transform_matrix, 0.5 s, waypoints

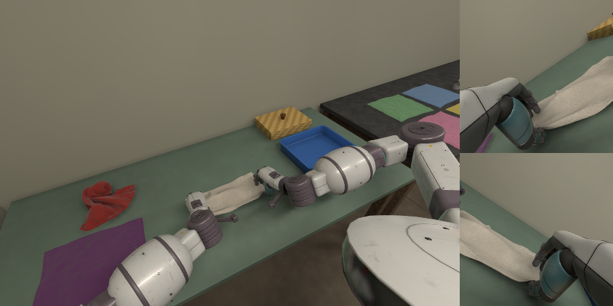R 694 -205 38, 34 -6 -94, 92 -16 35, 34, tips 21 30 153, 30 85 155, 6 85 154. L 749 74 39, 33 -5 -94, -93 16 -34, 34, tips 22 -31 153, 30 -86 154, 6 -84 154. Base. Camera 241 233 773, 64 -41 -65, -57 -82 -5
right matrix: 0.173 0.923 0.345 0.694 0.985 -0.163 -0.058 -0.205 0.003 0.350 -0.937 0.038; gripper: 0.034; thumb: 0.021 0.030 0.153; index: 0.030 0.085 0.155; middle: 0.006 0.085 0.154
left matrix: -0.170 -0.928 0.331 0.749 -0.985 0.162 -0.052 0.074 -0.006 -0.335 -0.942 0.039; gripper: 0.034; thumb: 0.022 -0.031 0.153; index: 0.030 -0.086 0.154; middle: 0.006 -0.084 0.154
base: 0.000 0.000 0.000

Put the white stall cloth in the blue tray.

right matrix: 0.173 0.923 0.345 0.685 0.985 -0.163 -0.058 -0.203 0.003 0.350 -0.937 0.045; gripper: 0.036; index: 0.030 0.086 0.155; middle: 0.006 0.086 0.154
left matrix: -0.171 -0.932 0.319 0.741 -0.985 0.162 -0.054 0.075 -0.001 -0.323 -0.946 0.047; gripper: 0.036; thumb: 0.021 -0.030 0.153; index: 0.030 -0.087 0.155; middle: 0.006 -0.085 0.154
